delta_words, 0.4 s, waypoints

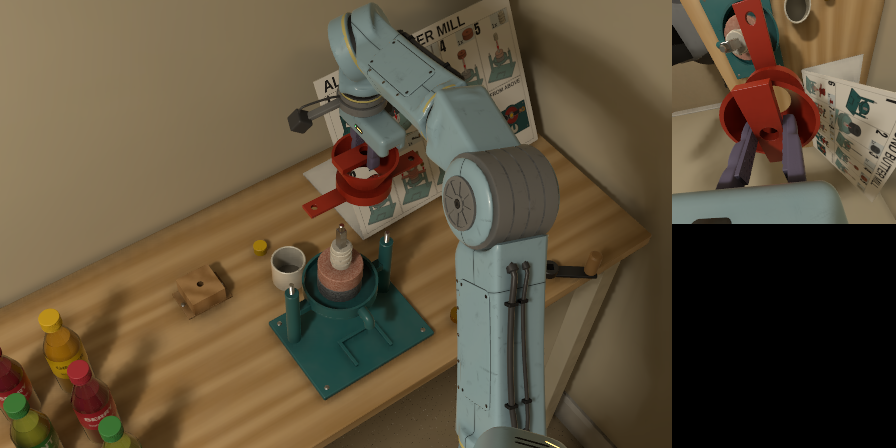R 41 946 887, 0 100 0, -56 0 83, 27. Base. Camera 2062, 1 79 62, 100 -1 0

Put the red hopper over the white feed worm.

R left 33 up 9 near 70 close 27 B500500500
